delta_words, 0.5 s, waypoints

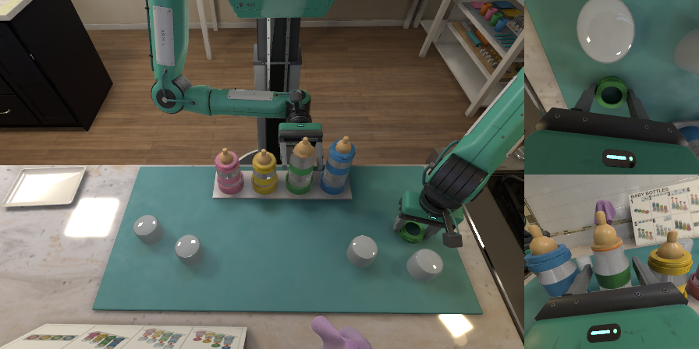R 88 561 450, -1 3 -100, -100 0 1, 76. L 346 646 311, 0 100 0, -96 0 28, 58. Base. Camera 668, -2 80 60, 100 2 0

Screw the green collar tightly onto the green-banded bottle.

R right 0 tipaway 0 close 26 L up 1 tipaway 0 close 10 B500500500
